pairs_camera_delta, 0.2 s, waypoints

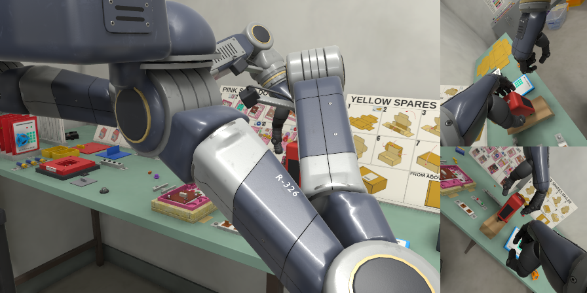R 159 76 666, 1 96 27, 42 -25 87, 4, tips 18 33 106, 18 61 108, 6 44 74, -10 40 66, -21 39 59. L 154 8 778, 1 96 27, -83 -14 54, 63, tips 15 -8 124, 21 -86 125, 4 -87 125, -12 -86 122, -27 -87 109. Base. Camera 428, -1 -96 -27

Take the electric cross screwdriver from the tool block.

R: position x=+0 y=+0 z=+0 grip=+1 thumb thumb_x=+0 thumb_y=-1 thumb_z=+0 index index_x=+0 index_y=+0 index_z=+0 middle middle_x=+0 middle_y=+0 middle_z=+0 ring ring_x=+0 ring_y=+1 ring_z=+0 little little_x=+0 little_y=+0 little_z=+0 | L: position x=+1 y=+21 z=+5 rotation rx=+0.1 ry=+0.0 rz=+0.0 grip=-2 thumb thumb_x=+0 thumb_y=-2 thumb_z=+0 index index_x=+0 index_y=+0 index_z=+0 middle middle_x=+0 middle_y=+1 middle_z=+0 ring ring_x=+0 ring_y=+0 ring_z=+0 | base forward=+0 left=+0 turn_left=+0.0
